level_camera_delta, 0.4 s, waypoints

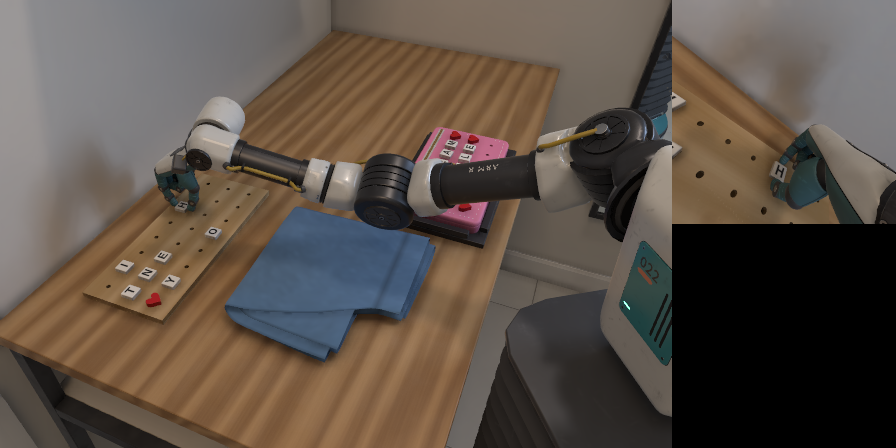R -301 683 859, -1 100 0, -92 -1 38, 13, tips 15 27 124, 15 66 126, 7 44 74, -10 40 66, -21 39 60. Base. Camera 710, 0 65 76, 100 0 0

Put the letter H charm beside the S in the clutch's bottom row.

R500501500500500500487t501506499i501491498m500500499r500500499l500500499
